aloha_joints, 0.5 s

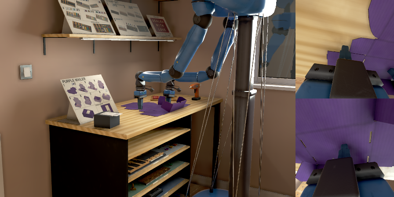R joints -12 13 74 10 -86 6, 502 -90 15, -1 17 -98, 9 -98 -17, 0. L joints -6 24 63 0 -87 10, 572 167 35, 0 0 -100, 8 -100 0, 0. Torso joints 845. Base. Camera -870 2057 493, 58 -80 -16, -81 -59 1
[-0.098, 0.420, 1.091, 0.002, -1.511, 0.178, 0.00, -0.201, 0.230, 1.298, 0.175, -1.502, 0.102, 0.00, 0.845, 0.000, 0.000, 0.000]

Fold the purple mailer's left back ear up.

[-0.101, 0.433, 1.061, 0.001, -1.495, 0.182, 0.00, -0.200, 0.231, 1.264, 0.174, -1.480, 0.096, 0.01, 0.844, 0.000, 0.000, 0.000]
